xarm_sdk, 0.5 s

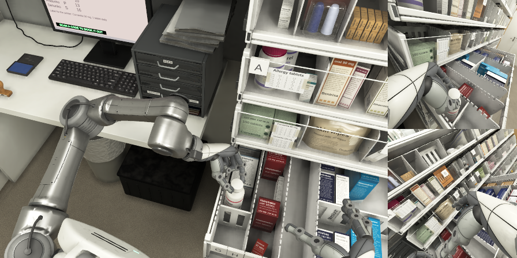R 273 -371 361, 76 53 -37, 57 -82 -1, 104, tips 9 -10 133, 25 112 135, 7 113 135, -11 113 131. L 398 -199 194, -35 -54 -77, -86 52 4, 15, tips 15 -29 134, 16 -72 135, 7 -48 68, -11 -46 60. Camera -39 -217 941, 60 18 -78, 28 -96 0
right.set_servo_cartesian([273.1, -370.6, 360.6, -178.8, -68.5, 33.5])
right.set_gripper_position(850)
right.move_thumb(8.8, -10.0, 133.1)
right.move_index(24.9, 112.2, 134.9)
right.move_middle(6.5, 112.7, 135.3)
right.move_ring(-11.4, 113.1, 131.3)
left.set_servo_cartesian([398.3, -199.3, 193.9, 177.4, -39.9, -119.3])
left.set_gripper_position(122)
left.move_thumb(15.0, -28.7, 133.8)
left.move_index(16.2, -71.8, 134.7)
left.move_middle(6.9, -47.9, 68.1)
left.move_ring(-10.9, -45.9, 60.3)

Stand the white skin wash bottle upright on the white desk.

right.set_servo_cartesian([273.1, -370.8, 360.6, -179.0, -68.5, 33.7])
left.set_servo_cartesian([403.0, -170.0, 299.3, 177.4, -40.1, -118.9])
left.set_gripper_position(0)
left.move_thumb(15.8, -44.0, 129.5)
left.move_index(18.5, -56.7, 130.4)
left.move_middle(6.9, -48.9, 67.6)
left.move_ring(-10.9, -45.5, 60.6)
